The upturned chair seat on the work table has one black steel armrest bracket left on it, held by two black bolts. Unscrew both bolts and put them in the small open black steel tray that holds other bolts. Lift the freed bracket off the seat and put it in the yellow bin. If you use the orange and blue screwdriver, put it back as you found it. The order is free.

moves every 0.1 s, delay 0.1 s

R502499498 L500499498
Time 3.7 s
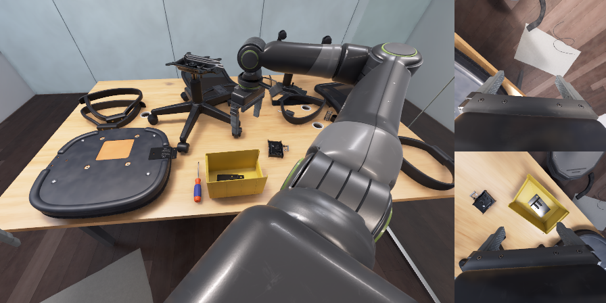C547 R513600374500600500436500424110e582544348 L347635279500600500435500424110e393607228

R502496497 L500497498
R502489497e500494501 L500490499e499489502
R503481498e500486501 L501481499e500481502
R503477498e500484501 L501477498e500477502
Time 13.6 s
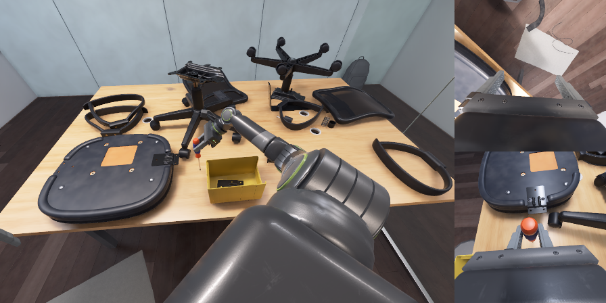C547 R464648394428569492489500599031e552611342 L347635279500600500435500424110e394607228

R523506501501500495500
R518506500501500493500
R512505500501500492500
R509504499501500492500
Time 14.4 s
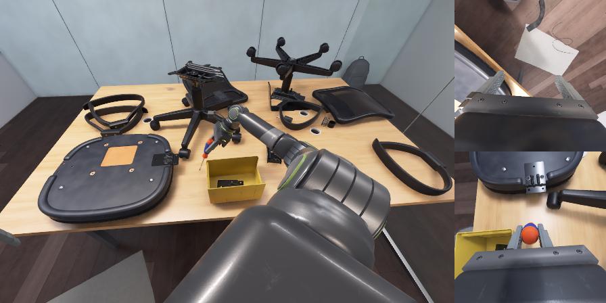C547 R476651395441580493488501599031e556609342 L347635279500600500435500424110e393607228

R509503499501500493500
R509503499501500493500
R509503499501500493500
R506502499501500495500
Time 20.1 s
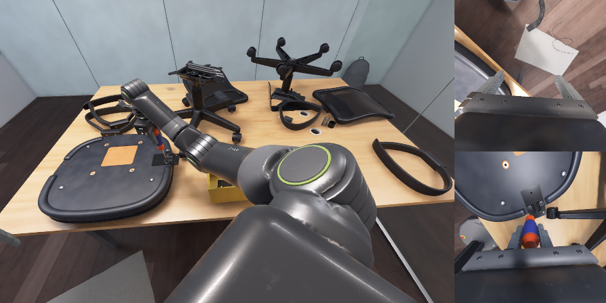C547 R428630386502599510515490598031e483600339 L348635279500600500435500424110e394607228

R499500496
R500500497
hold
R500500500
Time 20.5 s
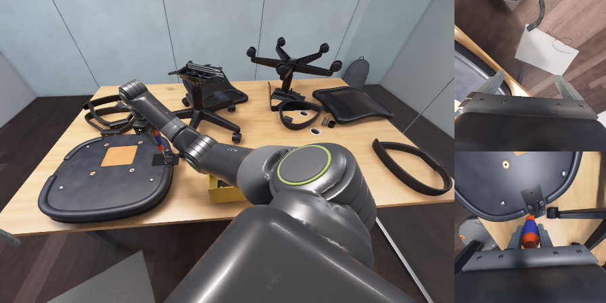C547 R427630385502599511515489598031e482600339 L348635279500600500435500424110e394607228

R500500502
R500500503
R500501504
hold
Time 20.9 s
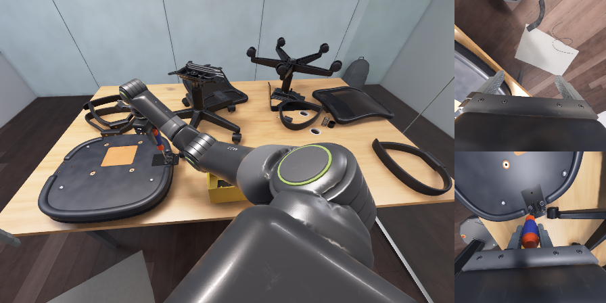C547 R427630386502600509515490598031e482598340 L348635279500600500435500424110e394607228

hold
R501501499
R502501497
hold
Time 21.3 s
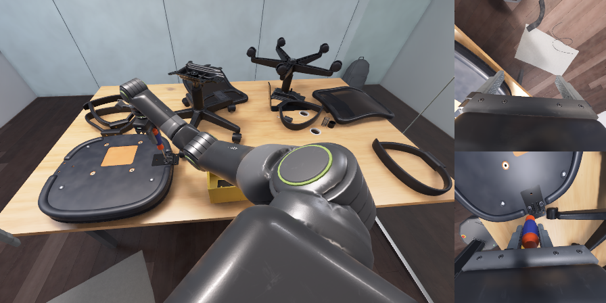C547 R427630387502600509515490598031e482599339 L348635279500600500435500424110e394607228

R501501498
hold
hold
R501499499
R501497499
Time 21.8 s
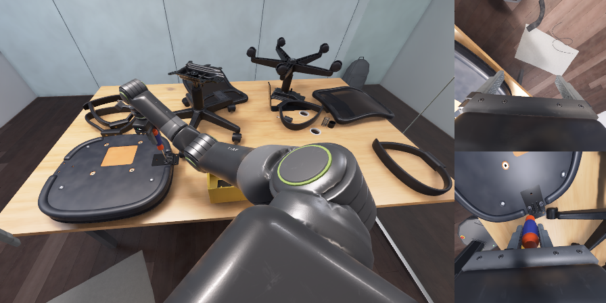C547 R427630386502599510515490598031e482599339 L348635279500600500435500424110e394607228

R501496499
R500497499
R500499499
R500501498
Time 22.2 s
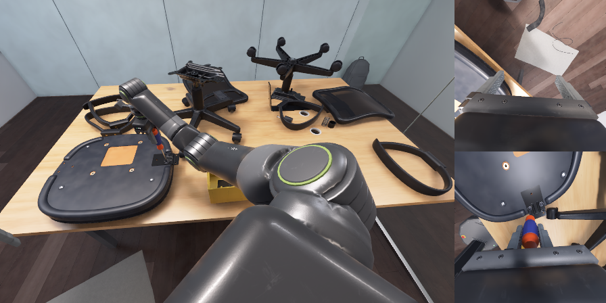C547 R427629386502600510515490598031e482598339 L348635279500600500435500424110e394607228

hold
hold
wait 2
R504500499
R506500499
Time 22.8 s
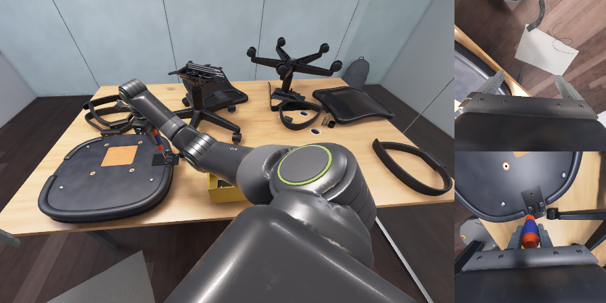C547 R427629386502600510515490598031e482599339 L348635279500600500435500424110e394607228

hold
hold
R499500499
R497500498
